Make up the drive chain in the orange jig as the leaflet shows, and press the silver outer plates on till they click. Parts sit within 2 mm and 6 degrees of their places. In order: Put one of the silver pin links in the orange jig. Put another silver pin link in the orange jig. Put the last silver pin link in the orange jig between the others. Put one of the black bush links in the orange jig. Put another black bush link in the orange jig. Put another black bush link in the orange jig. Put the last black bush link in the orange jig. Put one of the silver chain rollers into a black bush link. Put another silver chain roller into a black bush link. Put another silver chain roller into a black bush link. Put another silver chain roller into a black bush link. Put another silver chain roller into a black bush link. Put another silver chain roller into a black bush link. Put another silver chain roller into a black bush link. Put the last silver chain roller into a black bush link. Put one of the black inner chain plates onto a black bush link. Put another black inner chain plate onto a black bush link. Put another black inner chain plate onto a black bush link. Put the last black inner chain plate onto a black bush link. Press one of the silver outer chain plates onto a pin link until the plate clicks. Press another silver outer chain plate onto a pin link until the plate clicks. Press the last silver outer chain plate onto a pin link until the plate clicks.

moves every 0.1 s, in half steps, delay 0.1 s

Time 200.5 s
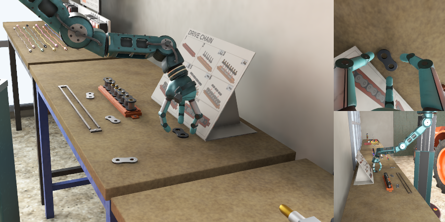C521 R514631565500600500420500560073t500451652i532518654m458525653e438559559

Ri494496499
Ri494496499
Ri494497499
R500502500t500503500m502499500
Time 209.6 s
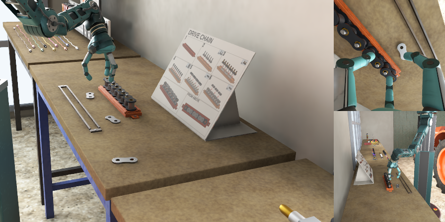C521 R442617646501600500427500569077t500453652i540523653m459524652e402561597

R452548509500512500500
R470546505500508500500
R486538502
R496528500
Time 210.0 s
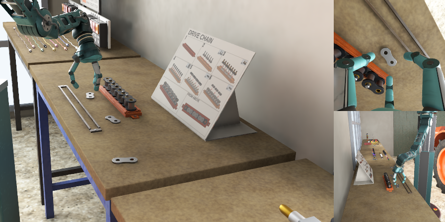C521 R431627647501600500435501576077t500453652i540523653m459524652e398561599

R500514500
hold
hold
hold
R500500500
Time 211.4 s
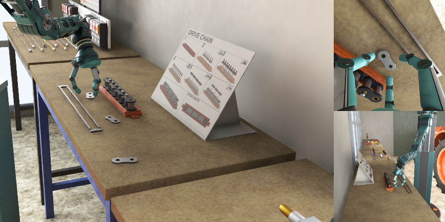C521 R430631647501600500435500576069t500453652i530517654m459524652e398560599

Ri494496499
Ri494497499
Ri494497499
Ri495497499
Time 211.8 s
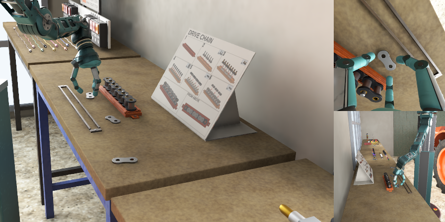C521 R430631647501600500435500576064t500453652i523513653m459524652e398560599

R500504500t500505500i495497499m504498500
R502514500500500502500i495497500
R502518500t500505500m504498500
R500514500t500505500i496498500m504498500
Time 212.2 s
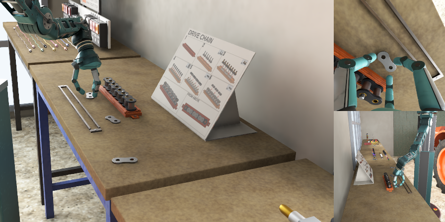C521 R431633647500600500435500576054t500457652i517510652m462522652e398559600

R500510500t500505500i495497500m504498500
Rt500505500m504497500
Rt500499500i496497500m504498500
Ri495497500m504498500
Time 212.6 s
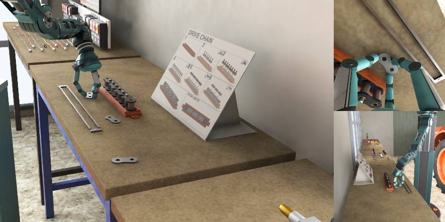C521 R431634647500600500435500576045t500462652i513507653m466520652e399558601

Rt500502500i497498499
Rt500508499i493496496m507496498
R500504498
Ri493496496m507496498
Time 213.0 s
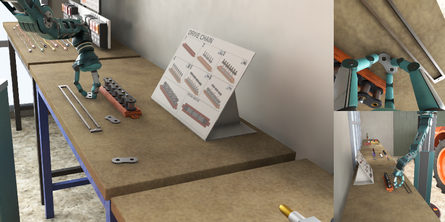C521 R431634647500600500435500576042t500463652i511506652m468519652e399558601

hold
Rt500506499m506496499
Rt500506499i493496497m507496499
Rt500506498i492495496m508495498
Rt500506498i491495495m509495497
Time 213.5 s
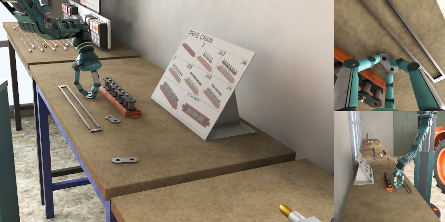C521 R431634647500600500435500576036t500467652i509505651m470518652e399559601

Rt500506498i490494494m510494497
R500504500i489494493m512493496
Rt500507498i488493493m513493496
Rt500508498i487492492m514492496
R500502498t500509497i486492491m515491495
hold
R500500500
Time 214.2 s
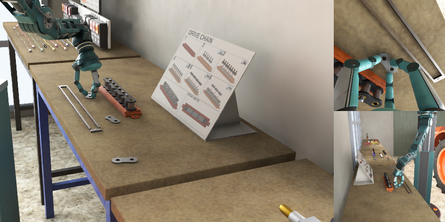C521 R431634647500600500435500576035t500468651i509505652m470517652e399559600

hold
hold
R498498498
hold
R500496500
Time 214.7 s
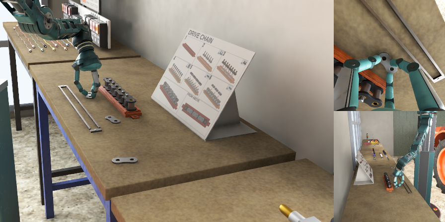C521 R430634647500600500435500576035t500468651i509505652m470517652e399559600

R500490502
R500482502
R500478500
R500472498
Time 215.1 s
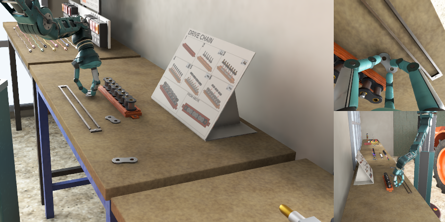C521 R430631648500600500435500576035t500468651i509505652m470517652e398560600

R500468498
R500476500
R500490500
hold
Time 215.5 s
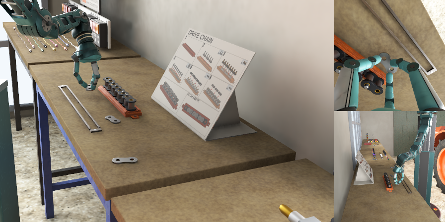C521 R430626647500600500435500576035t500468651i509505652m470517652e398561598

hold
R506486502
R514472502500496500500
R530466507500490500500
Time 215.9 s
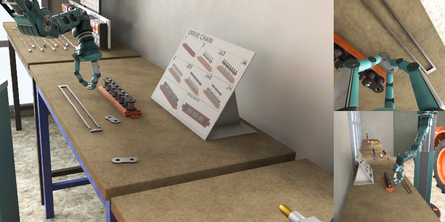C521 R431624648500600500434500575035t500468651i509505652m470517652e398561599

R546468509498486500500
R560468513498482500500
R566472513500480500500
R564482513500482500500
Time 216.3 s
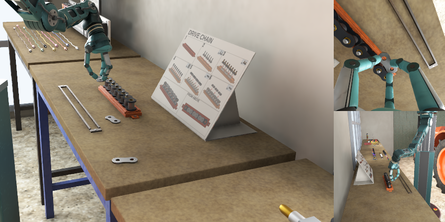C521 R442617650499600499426500567035t500468651i509505652m470517652e403557601

R552494511500484500500
R530506507
R510514502
R500512500500498498500
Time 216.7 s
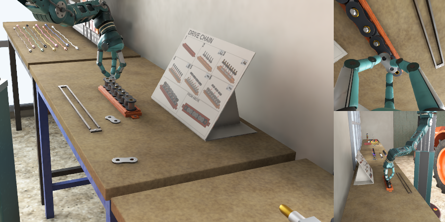C521 R451617652499600499420500560035t500468651i509505652m470517652e409551604

hold
hold
hold
R500502500
R500504500
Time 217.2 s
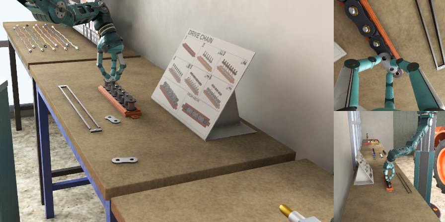C521 R451618652500600499420501559035t500468651i509505652m470517652e409551604

R500506500502500500500
R500506500
R500506500
R500506500
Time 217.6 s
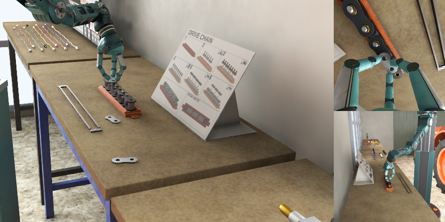C521 R451619652500600500420500559035t500468651i509505652m470517652e409551604

R500508500
R500508500
R500504500
hold
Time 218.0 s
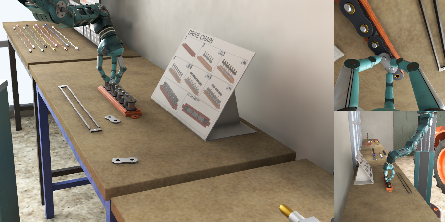C521 R451621652500600500420500559035t500468651i509505652m470517652e409550604

hold
R500508500
R500516500
R500524500
R500530500
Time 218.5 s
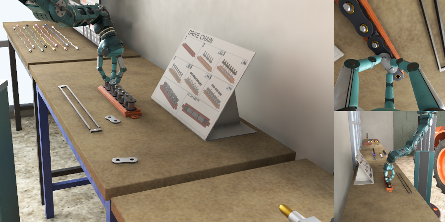C521 R451621652500600500420500559035t500468651i509505652m470517652e409549605

hold
R500528500
R500512500
R500500500
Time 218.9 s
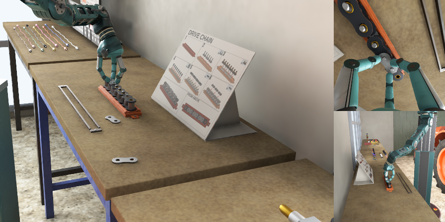C521 R451621652501600501420500559035t500468651i509505651m470517652e409548605

R500496500
hold
hold
hold
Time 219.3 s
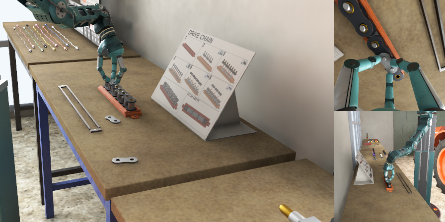C521 R451621652500600500420500559035t500468651i509505652m470517652e409551604

R500496500t500504499i496498496m509495497
R500494500t500493501i516509501m498501500
R500492500t500486501i530517501m490505500
R500482496t500485501i530517502m488507501
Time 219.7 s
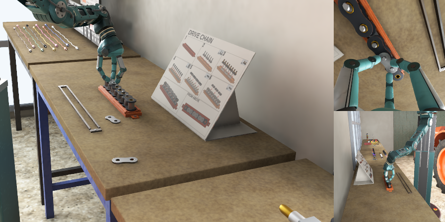C521 R451621652500600500420500559036t500468651i511506651m471517652e409550604

R502474488500502500500
R511478464500506498500t500497500m496502500
R519488436498508496500
R526496415498510496500
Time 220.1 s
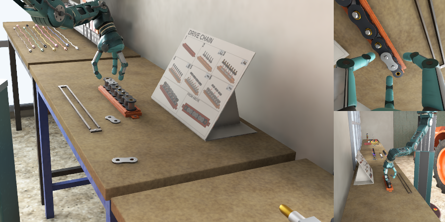C521 R452616649501600500421501561077t500453652i540523653m459523652e408555600

R526498403500512496500
R526500399500512496500
R524502398500512496500
R522502400498512498500
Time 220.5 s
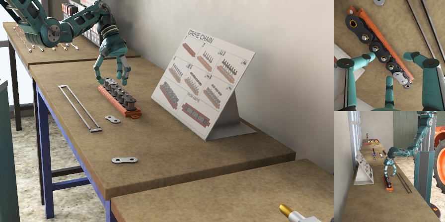C521 R458615628504600500426503567077t500453652i540523653m459523652e407567586

R520502400498514498500
R518504400500514498500
R516506398500514500500
R514506398498514502500
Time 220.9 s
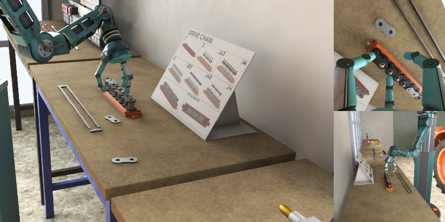C521 R463616606505600500433504574077t500453652i540523653m459523652e405575572

R512506398498516502500
R512506398500516502500
R510506398500516502500
R510506398498516502500
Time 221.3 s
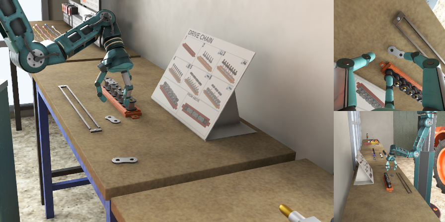C521 R466617584504600499442503582077t500453652i540523653m459523652e403579561

R508508398498516502500
R508510398500518504500
R510510400500518504500
R510512398498518504500
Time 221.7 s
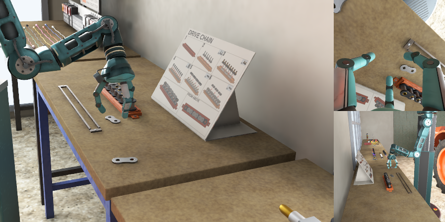C521 R468619561501600499453501588077t500453652i540523653m459523652e401581552

R510512398498520502500
R514514400498520502500
R516516400500520502500
R520518402500522500500
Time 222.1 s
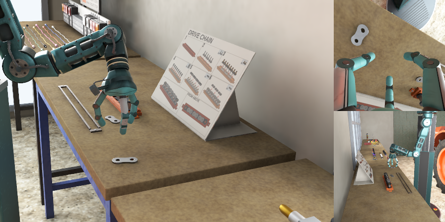C521 R470622539498600499467500594077t500453652i540523653m459523652e402581546

R524522408500520498500
R524524424498518496500
R519524442498514496500
R513524466500508498500
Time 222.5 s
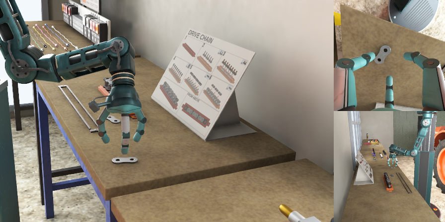C521 R475626519499600500481499598077t500453652i540523653m459523652e407580541

R506524486
R502516498
hold
hold
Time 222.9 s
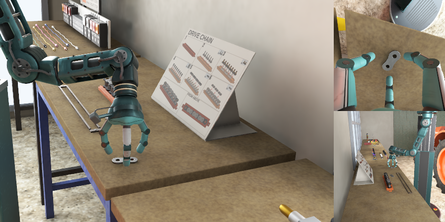C521 R477631514500600501485499599077t500453652i540523653m459523652e409579539

hold
Rt500509500
Rt500506502
Rt500506502
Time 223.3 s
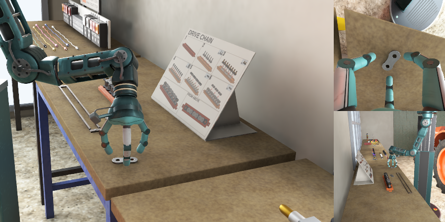C521 R477631515500600500485499599074t500458653i540523653m459523652e409579539

Rt500506501
Rt500509500
Rt500509499
Rt500509499
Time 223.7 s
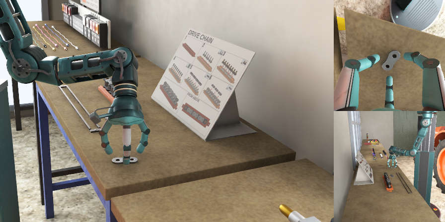C521 R477631515500600500485499599068t500466654i540523653m459523652e409579539

Rt500509499
Rt500508499
hold
hold
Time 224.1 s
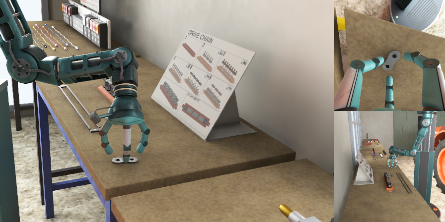C521 R477631515500600500485499599061t500477653i540523653m459523652e409579539

hold
R498510500t500505500i496497500m504498500
R498518498498500498500
R498518498t500505500i495497500m504498500
R500512500t500505500i495497500m504498500
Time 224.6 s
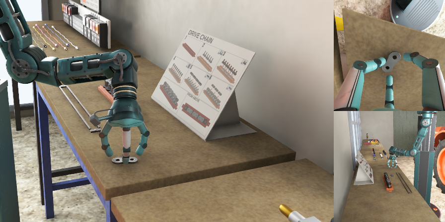C521 R477633514500600500485500599054t500482653i538522653m462522652e408579539

R502506500t500505500i495497500m504498500
Rt500505500m504498500
Rt500505500i495497500m504498500
R500504500t500501500i495497500m504498500
